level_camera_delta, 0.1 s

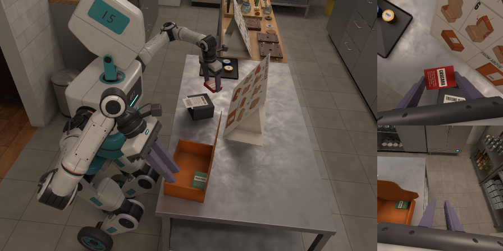R -12 667 542, 56 81 -16, -27 0 -96, 26. L 169 904 1330, 18 98 13, 57 1 -82, 83. Base. Camera 1023, 3 67 74, 100 -5 0

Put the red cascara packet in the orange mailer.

R500500500 L491500435499520501494 B500500500
